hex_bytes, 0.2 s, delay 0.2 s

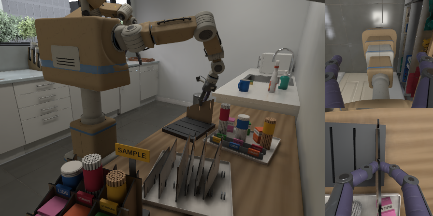R 236 336 1087, -21 94 26, 64 -6 76, 0, tips 0 -7 145, 0 6 146. L -200 134 1311, 0 100 0, 87 0 -50, 126, tips 0 75 146, 0 -74 147. Base. Camera 1309, 1 32 95, 100 -3 0

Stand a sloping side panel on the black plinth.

7D57F7887800800800FFF800800800800800800800800800800800800000800800800800800800800800800
